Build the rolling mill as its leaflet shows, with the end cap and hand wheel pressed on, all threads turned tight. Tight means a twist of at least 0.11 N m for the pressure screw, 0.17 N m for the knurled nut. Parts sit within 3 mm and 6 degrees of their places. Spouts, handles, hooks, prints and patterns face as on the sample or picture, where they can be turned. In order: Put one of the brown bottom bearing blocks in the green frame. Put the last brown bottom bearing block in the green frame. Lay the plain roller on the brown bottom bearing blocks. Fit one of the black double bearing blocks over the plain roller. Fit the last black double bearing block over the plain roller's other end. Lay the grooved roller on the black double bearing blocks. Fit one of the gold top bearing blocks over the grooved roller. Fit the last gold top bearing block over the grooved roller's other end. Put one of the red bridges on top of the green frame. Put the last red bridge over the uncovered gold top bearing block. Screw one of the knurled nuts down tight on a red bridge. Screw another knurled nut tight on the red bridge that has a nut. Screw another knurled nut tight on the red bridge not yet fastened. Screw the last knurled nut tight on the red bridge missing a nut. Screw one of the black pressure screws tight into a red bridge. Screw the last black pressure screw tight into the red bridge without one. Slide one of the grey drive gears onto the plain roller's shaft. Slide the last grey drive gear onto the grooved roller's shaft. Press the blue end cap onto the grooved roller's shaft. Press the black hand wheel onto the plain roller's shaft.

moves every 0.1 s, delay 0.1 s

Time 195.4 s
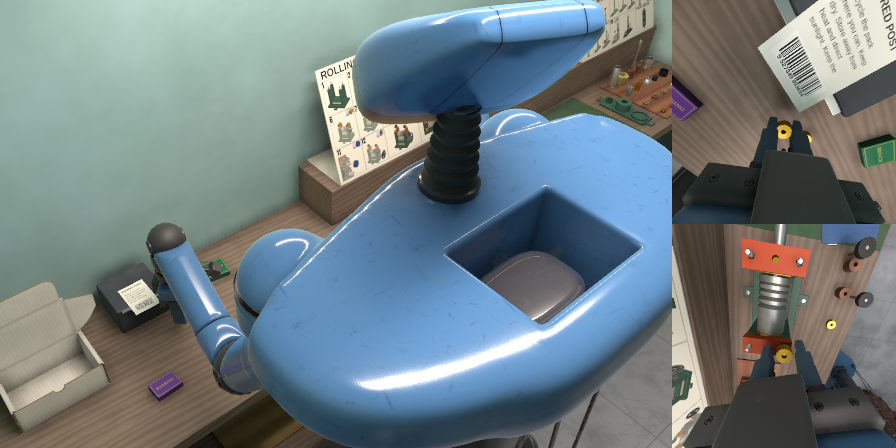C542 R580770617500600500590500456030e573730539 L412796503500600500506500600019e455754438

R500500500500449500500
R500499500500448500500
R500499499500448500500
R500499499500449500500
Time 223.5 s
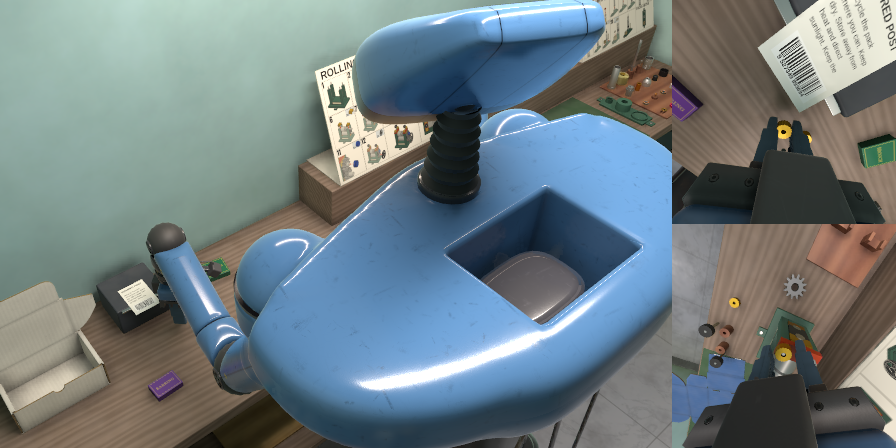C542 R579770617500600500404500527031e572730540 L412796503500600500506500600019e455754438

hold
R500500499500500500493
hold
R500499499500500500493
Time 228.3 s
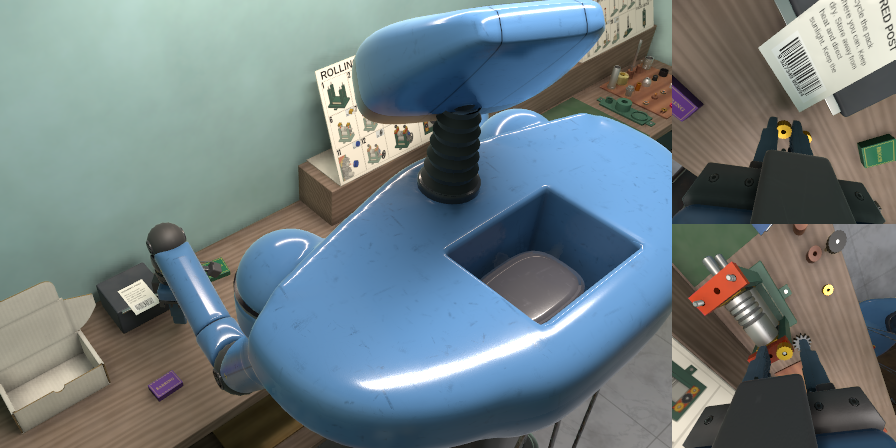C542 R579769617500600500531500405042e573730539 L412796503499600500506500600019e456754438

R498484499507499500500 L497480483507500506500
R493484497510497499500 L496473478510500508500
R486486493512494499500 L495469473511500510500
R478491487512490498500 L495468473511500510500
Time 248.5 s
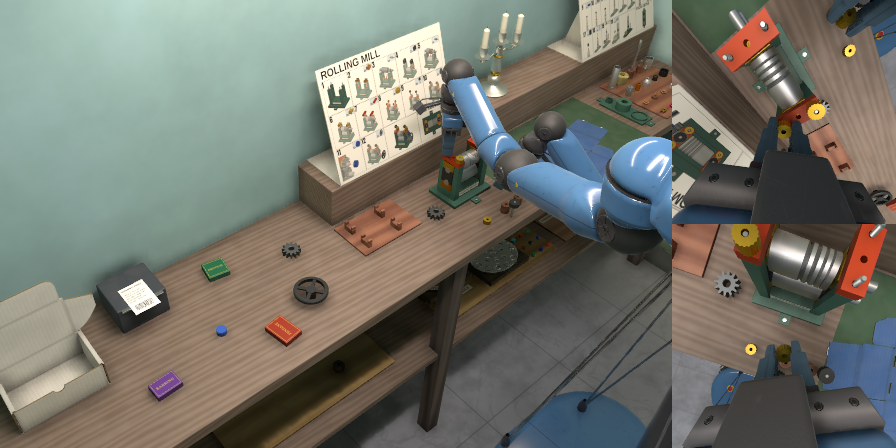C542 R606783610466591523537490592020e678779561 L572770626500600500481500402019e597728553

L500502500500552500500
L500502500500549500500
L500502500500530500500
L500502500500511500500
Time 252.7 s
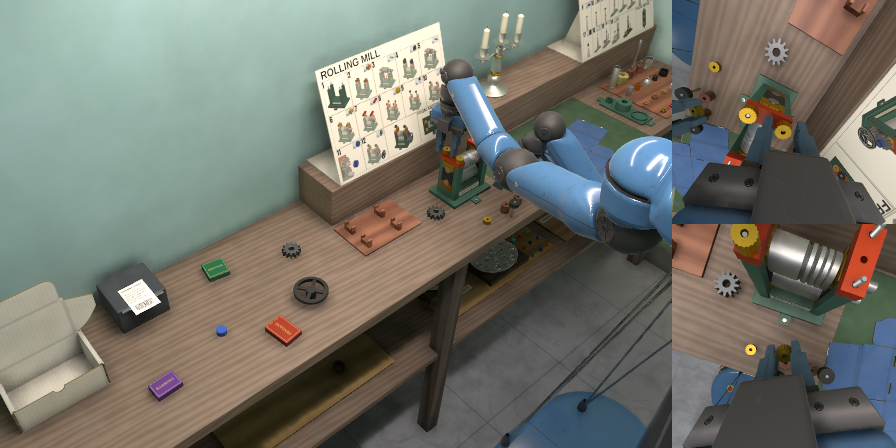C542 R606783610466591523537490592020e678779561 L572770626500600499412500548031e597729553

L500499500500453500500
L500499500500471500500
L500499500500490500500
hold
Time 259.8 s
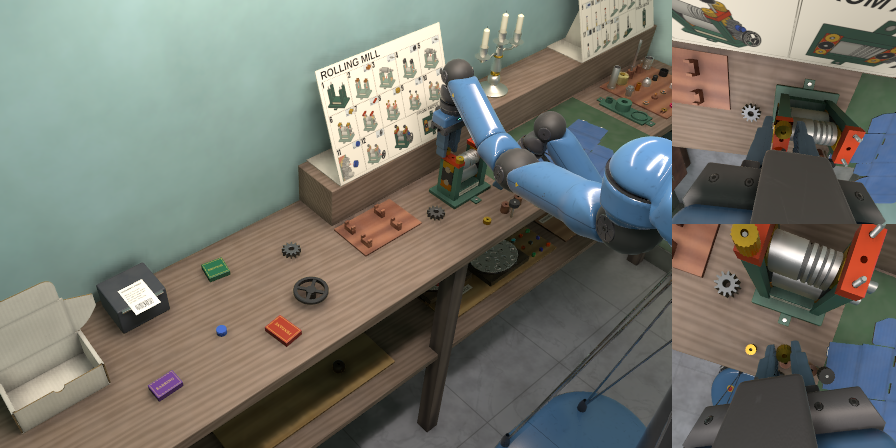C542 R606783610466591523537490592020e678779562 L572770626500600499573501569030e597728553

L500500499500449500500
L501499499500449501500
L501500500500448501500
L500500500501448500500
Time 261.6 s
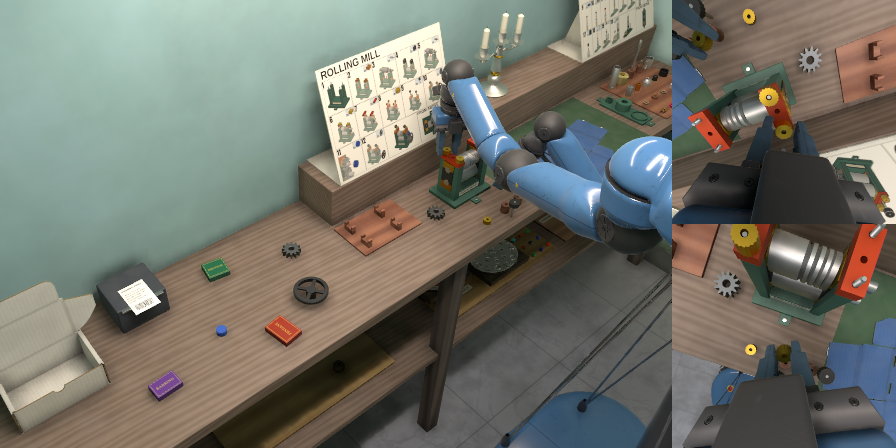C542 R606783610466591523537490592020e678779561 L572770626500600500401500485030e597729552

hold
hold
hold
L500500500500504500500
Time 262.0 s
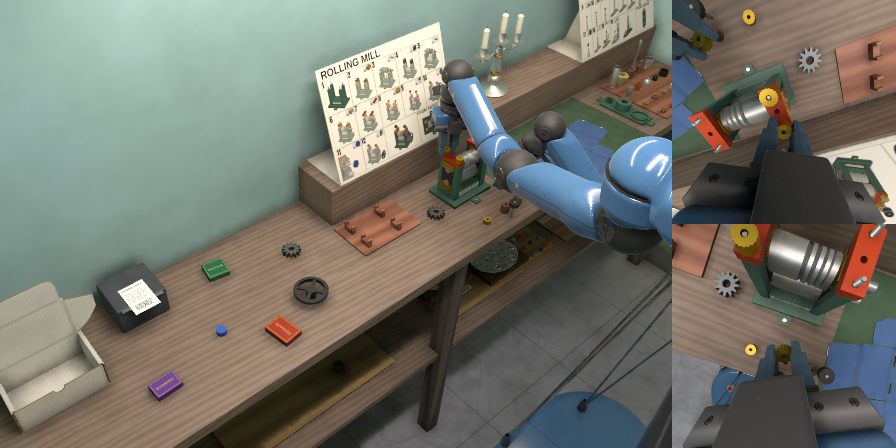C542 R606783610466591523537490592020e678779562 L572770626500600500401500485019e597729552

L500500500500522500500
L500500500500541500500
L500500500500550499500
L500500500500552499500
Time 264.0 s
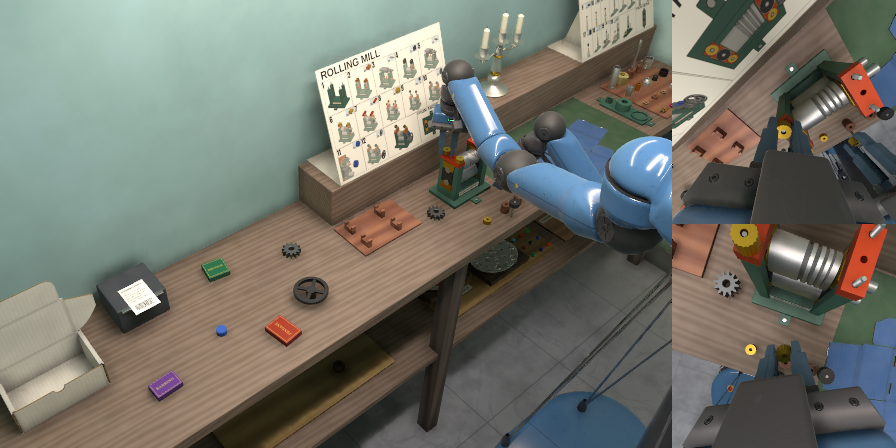C542 R606783610466591523537490592020e678779562 L572770626500600500596500471019e597729552

L500499500500552499500
L500499500500551500500
L500499500500551500500
L500499500500552500500
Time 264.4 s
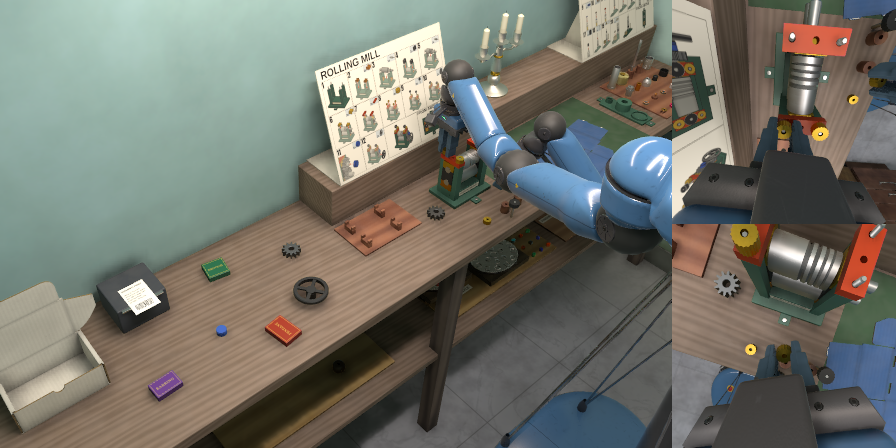C542 R606783610466591523537490592020e678779562 L572770626500600500547500412019e597729552

L500499500500551500500
L500499500500551500500
L500499500500552500500
L500499500500551500500
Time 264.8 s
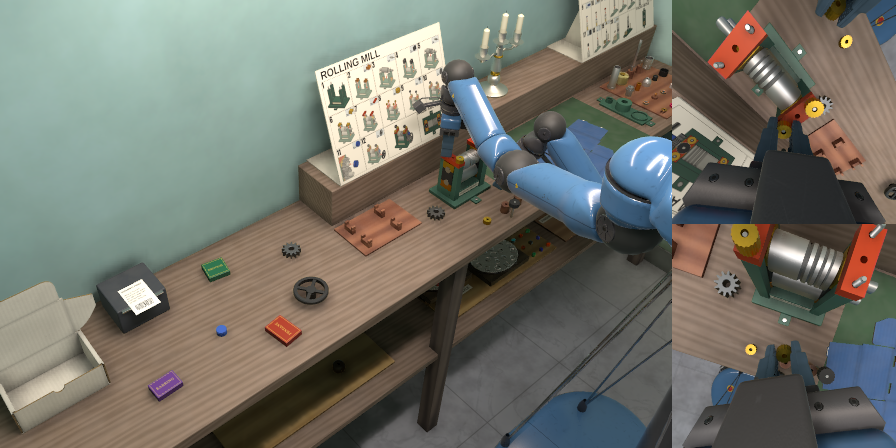C542 R606783610466591523537490592020e678779562 L572770626500600500470500405019e597729552

L500499500499551500500
L500499500499548500500
L500499500500529500500
L500499500500510500500
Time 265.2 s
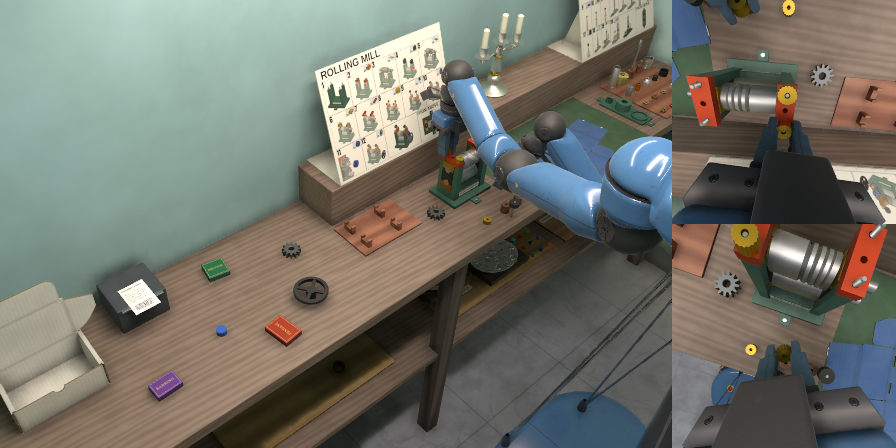C542 R606783610466591523537490592020e678779562 L572770626500600500415500448019e597729552

hold
hold
L500499500500500500512
hold
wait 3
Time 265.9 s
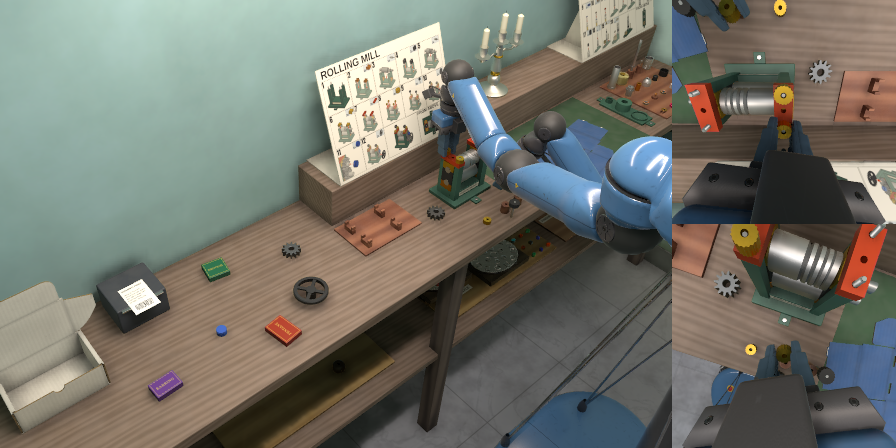C542 R606783610466591523537490592020e678779561 L572770626500600500413500451019e597729552

hold
L501500500500496500500
L501500500500478500500
L500500499500459500500
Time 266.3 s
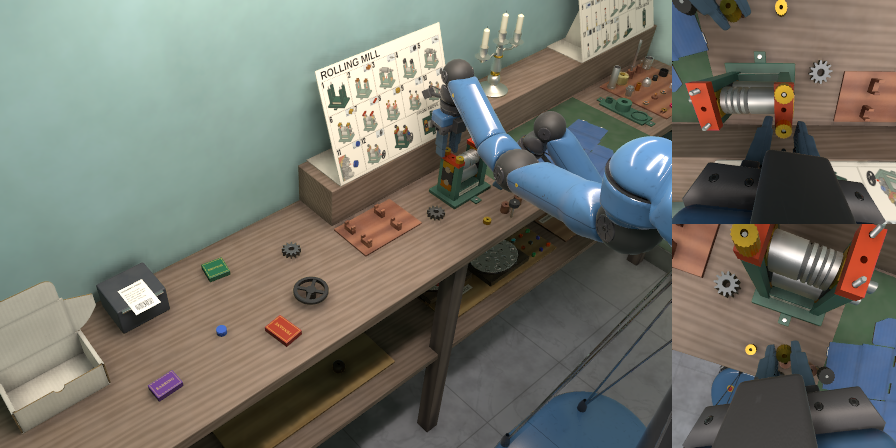C542 R606783610466591523537490592020e678779562 L572770626500600500414500449031e597729552

L500499499500450500500
L500500500500449500500
L500500500500449500500
L500499500500448500500
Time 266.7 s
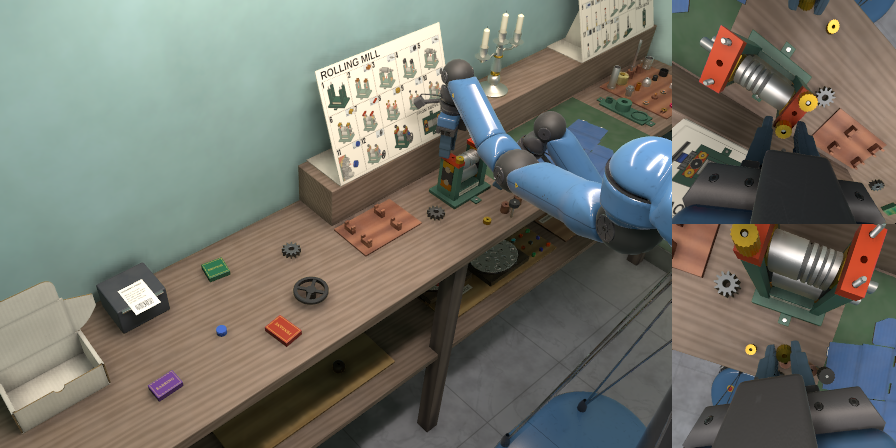C542 R606783610466591523537490592020e678779562 L572770626500600500467500406031e597729552

L500499499500448500500
L500500499500449500500
L500500500500449500500
L500500500500449500500
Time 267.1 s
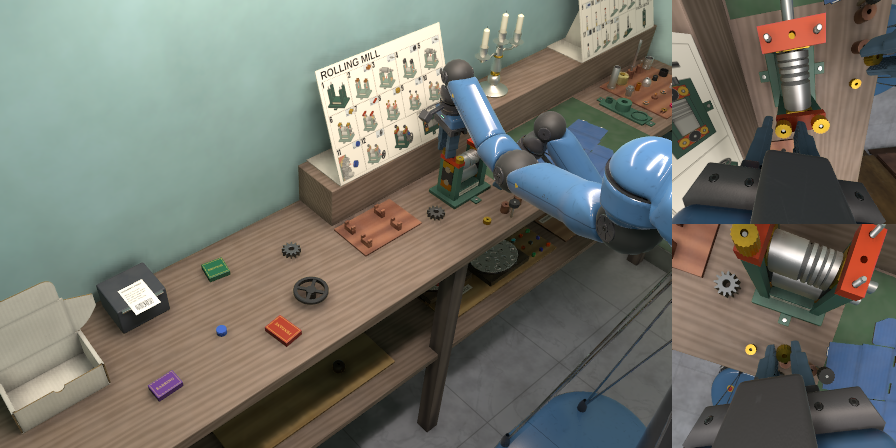C542 R606783610466591523537490592020e678779562 L572770626500600500544500410031e597729552

L501499500499449500500
L501499500499448500500
L500499500500449501500
L500500499500449501500
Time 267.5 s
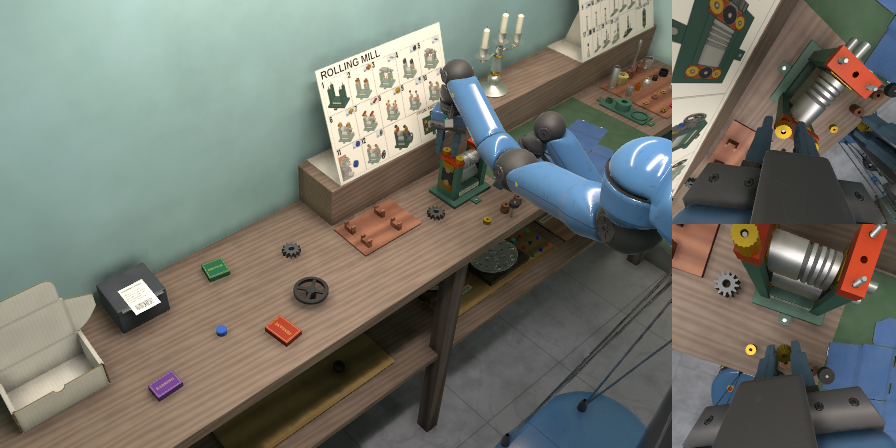C542 R606783610466591523537490592020e678779561 L572770626500600499595500468031e597728553

L500500499500449500500
L500500500500448500500
L500500500500448500500
L501499500500449500500
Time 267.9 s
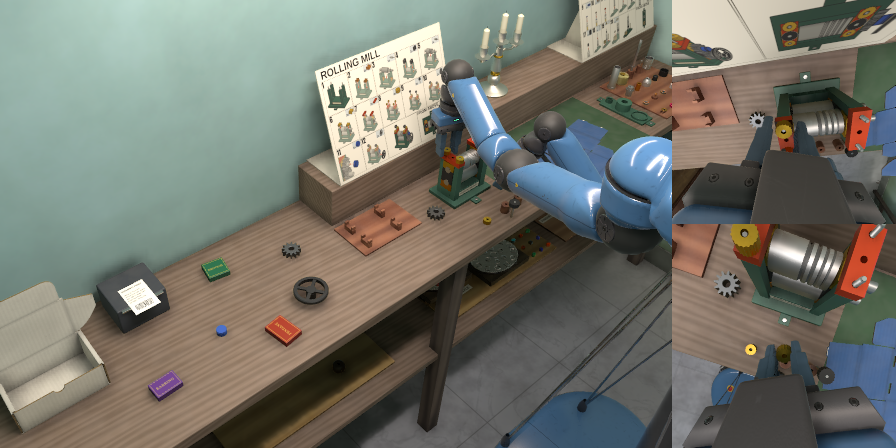C542 R606783610466591523537490592020e678779562 L572770626500600499589500545031e597729553

L500499500500449500500
L500499500500449501500
L500500499500449501500
L501500499500449500500
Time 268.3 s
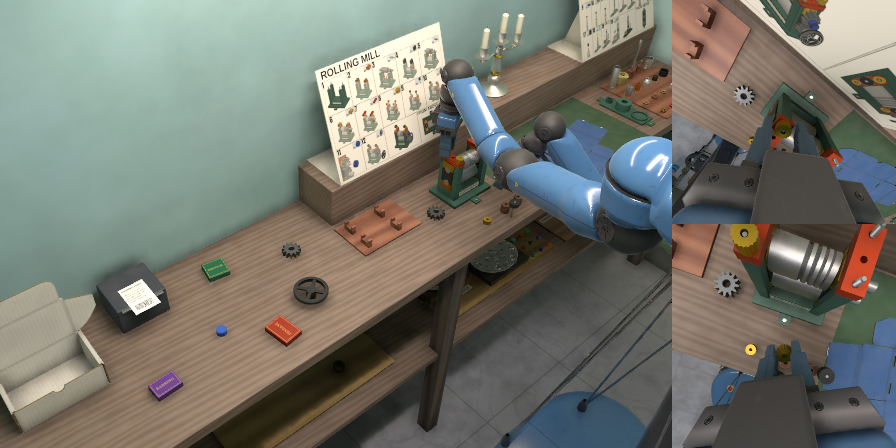C542 R606783610466591523537490592020e678779562 L572770626500600499531501595031e597728553

L500500500501449500500
L500499500501448500500
L500500500500448500500
L500500500500449500500
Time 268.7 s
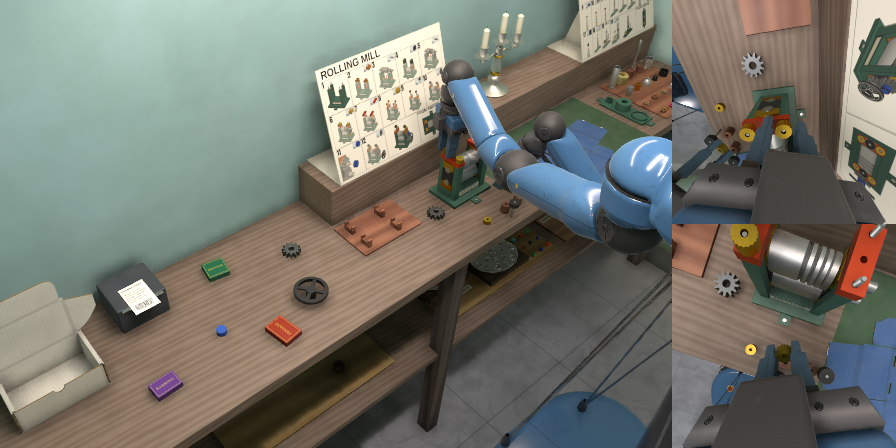C542 R606783610466591523537490592020e678779562 L572770626500600500454500589031e597729552

L500499500500449500500
L500499500500449500500
L500499500500449501500
L500500499500452501500
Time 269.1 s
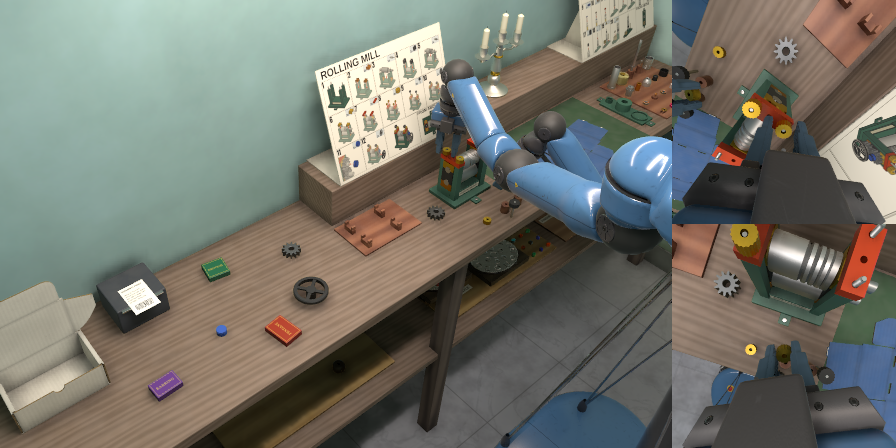C542 R606783610466591523537490592020e678779561 L572770626500600500405500531031e597729552

L501500499500470500500
hold
hold
hold
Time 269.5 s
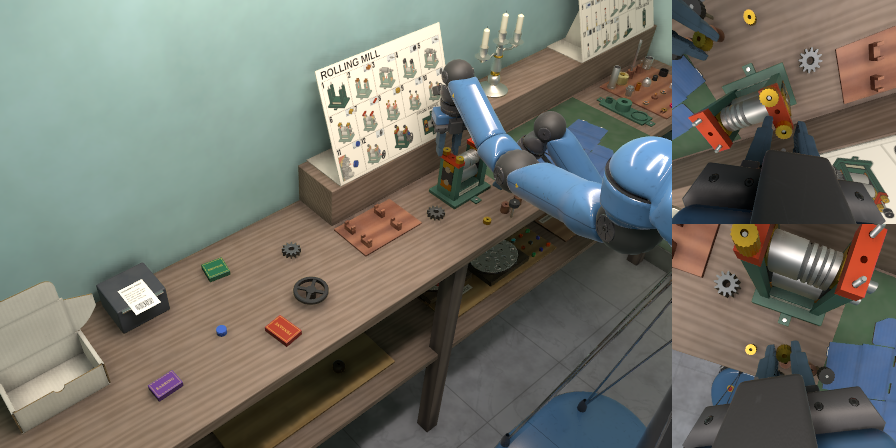C542 R606783610466591523537490592020e678779562 L572770626500600500401500484031e597729552

L500499500500500500469
hold
L500500500
L500500500
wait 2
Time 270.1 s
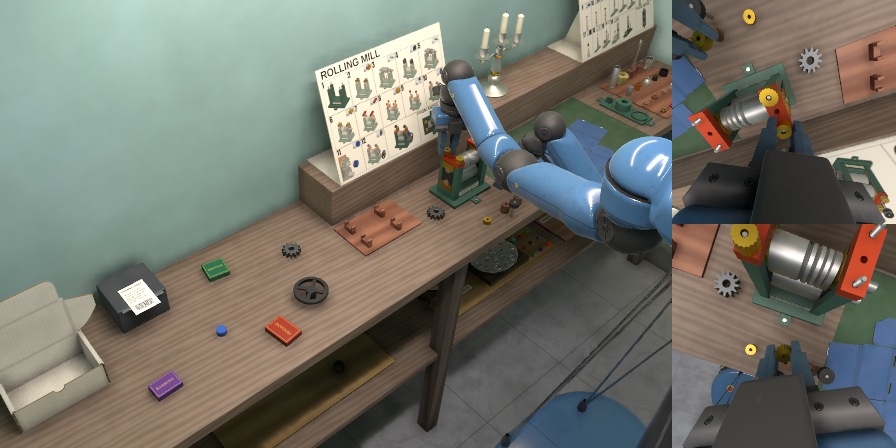C542 R606783610466591523537490592020e678779561 L572770626500600500401500485021e597729552

L500499500500512500500
L500499500500533500500
L500499500500547500500
L500499500500551500500
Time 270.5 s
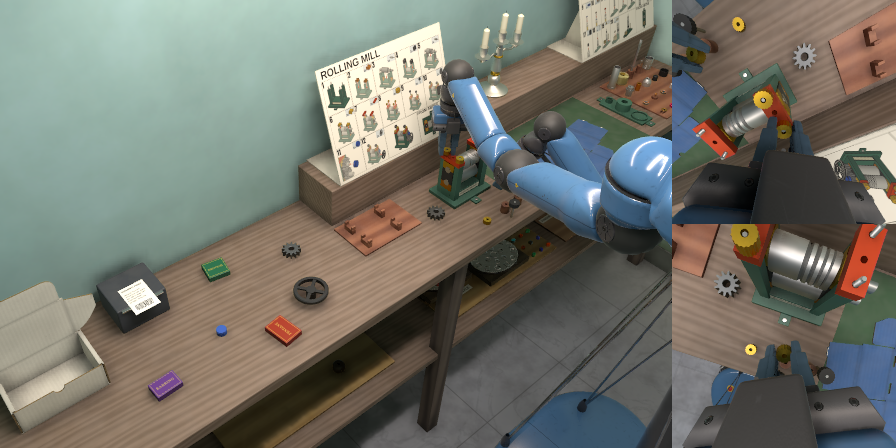C542 R606783610466591523537490592020e678779561 L572770626500600500400500508020e597729552

L500499500500551500500
L500499500500551499500
L500499500500551499500
L500499500500551500500
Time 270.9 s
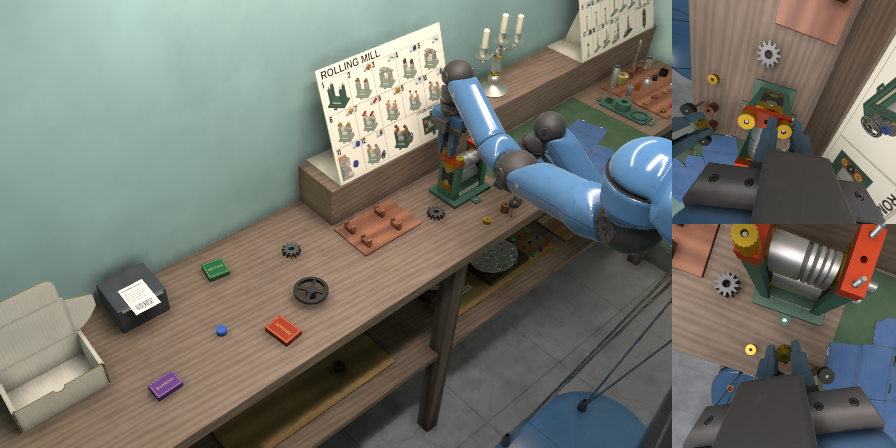C542 R606783610466591523537490592020e678779561 L572770626500600500435500576020e597729552

L500499500500552500500
L500499500500552500500
L500499500500551500500
L500499500499551500500
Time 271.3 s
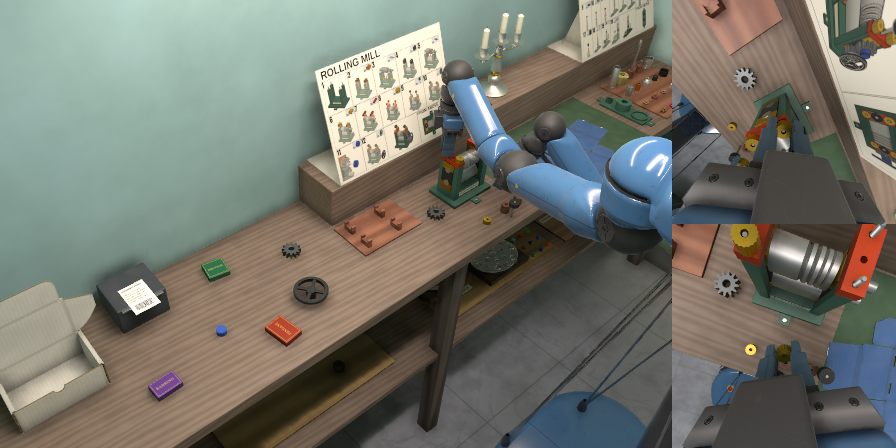C542 R606783610466591523537490592020e678779561 L572770626500600500509500600020e597729552

L500499500499552500500
L500499500500551500500
L500499500500551500500
L500499500500551500500
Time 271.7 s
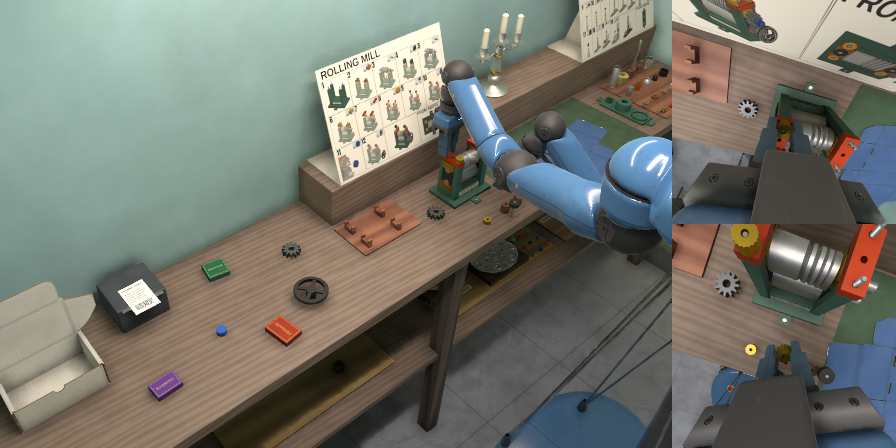C542 R606783610466591523537490592020e678779561 L572770626500600500577500564020e597729552

L500499500500552500500
L500499500499552500500
L500499500499551500500
L500499500500551500500
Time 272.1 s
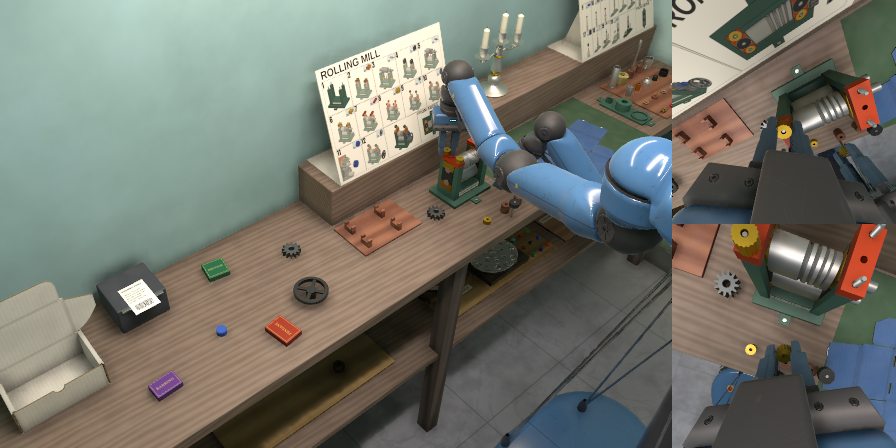C542 R606783610466591523537490592020e678779562 L572770626500600500600500490020e597729552

L500499500500551500500
L500499500500551499500
L500499500500552499500
L500499500500552500500
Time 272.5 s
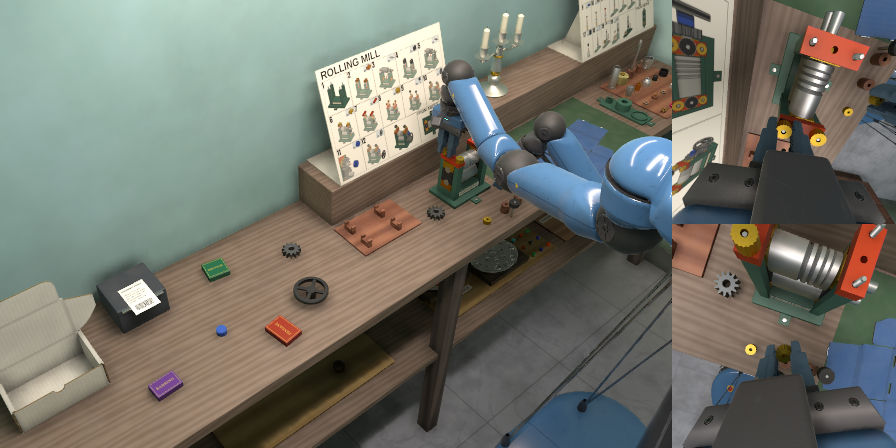C542 R606783610466591523537490592020e678779562 L572770626500600500564500423020e597729552

L500499500500551500500
L500499500500551500500
L500499500500552500500
L500499500500552500500
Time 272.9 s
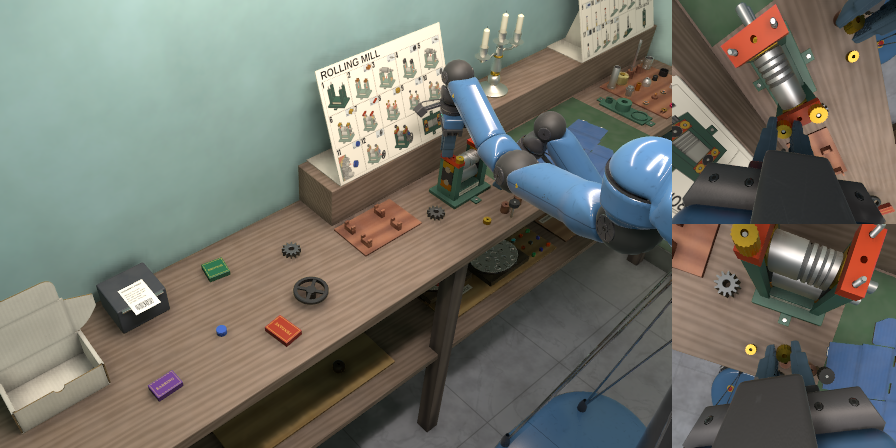C542 R606783610466591523537490592020e678779561 L572770626500600500490500401020e597729552

L500499500500551500500
L500499500499551500500
L500499500499539500500
L500499500500519500500
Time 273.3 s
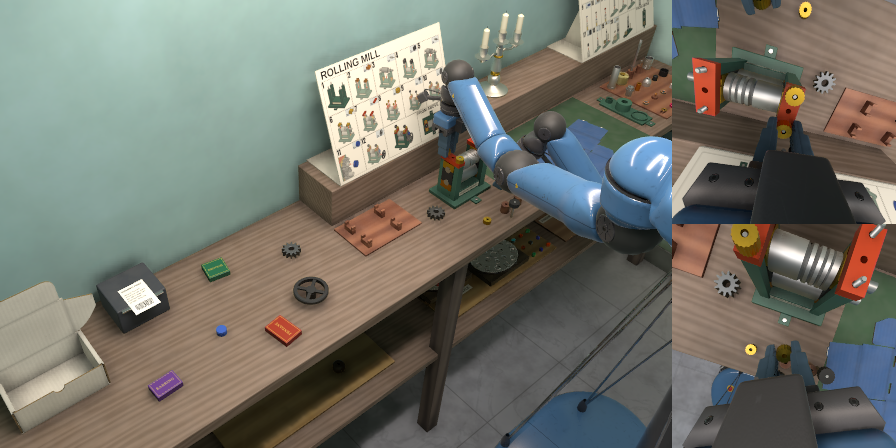C542 R606783610466591523537490592020e678779561 L572770626500600500422500437020e597729552

hold
hold
L500498500500500500510
hold
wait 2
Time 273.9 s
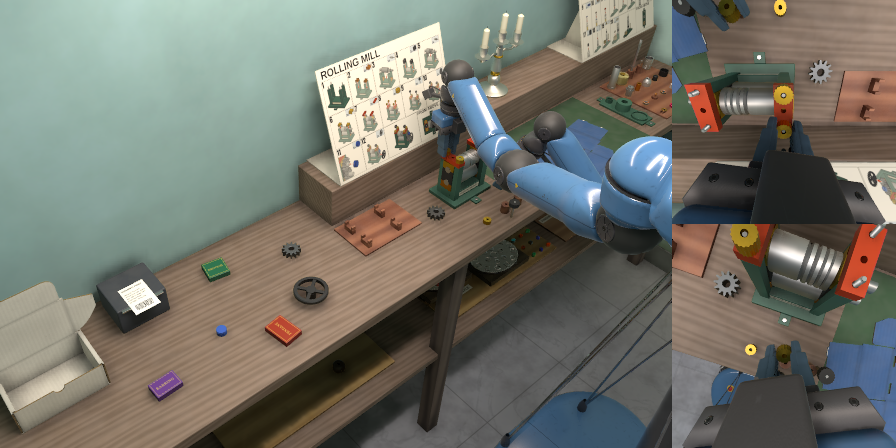C542 R606783610467591523537490592020e678779562 L572770626500600500413500451020e597729552

hold
L501500499
L501501499500496500500
L500501500500478500500
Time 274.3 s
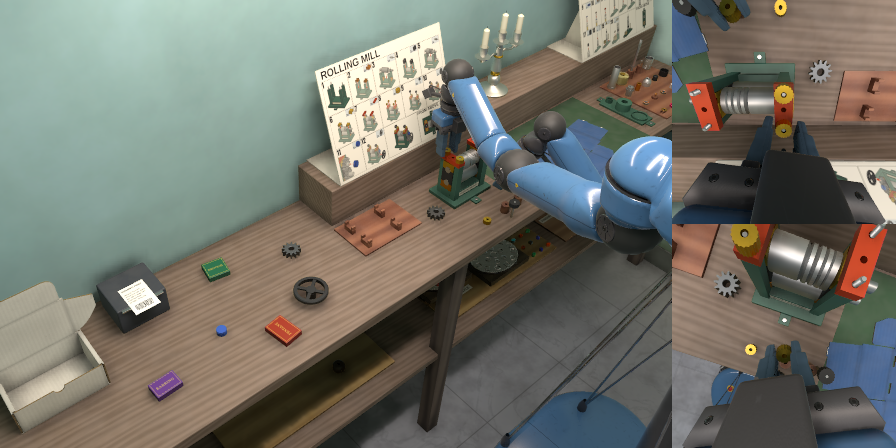C542 R606783610466591523537490592020e678779562 L572770626500600500413500451030e597729552

L500500500500459500500
L500499500500450500500
L500499499500449500500
L500499499500449500500
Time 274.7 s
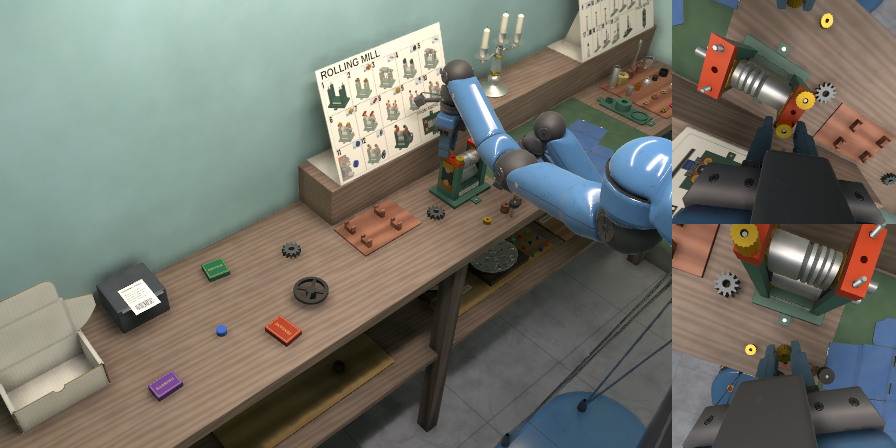C542 R606783610466591523537490592020e678779562 L572770626500600500458500409030e597729552

L500500500500448500500
L500500500500448500500
L501500500500449500500
L501500500500449500500
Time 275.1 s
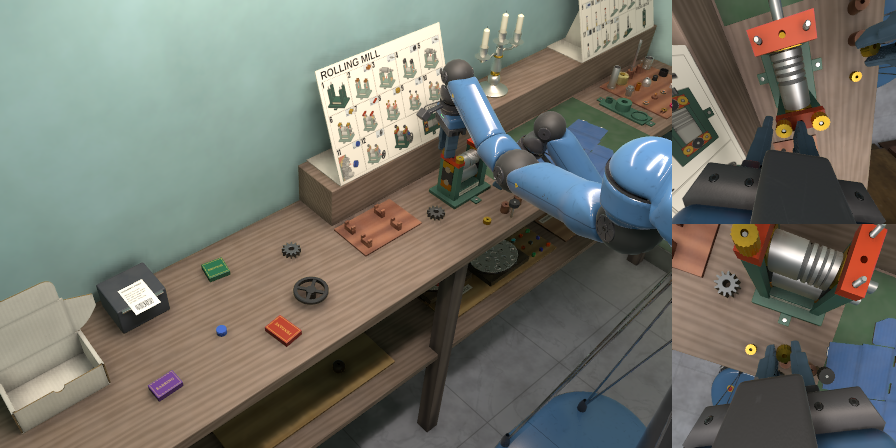C542 R606783610466591523537490592020e678779562 L572770626500600500535500406030e597729552

L500499500500449500500
L500499499500449500500
L500500499499449500500
L500500500499449500500
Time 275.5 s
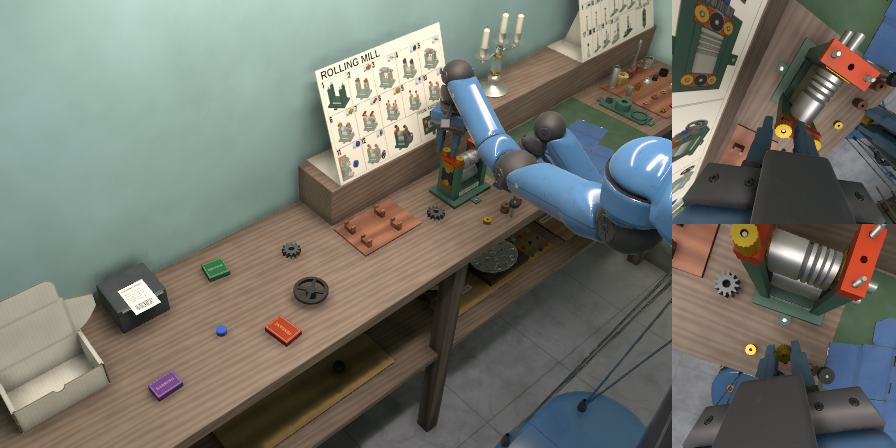C542 R606783610466591523537490592020e678779562 L572770626500600500591500459030e597729552

L500499500500448501500
L501500500500448501500
L501500500500449500500
L500499500500449500500
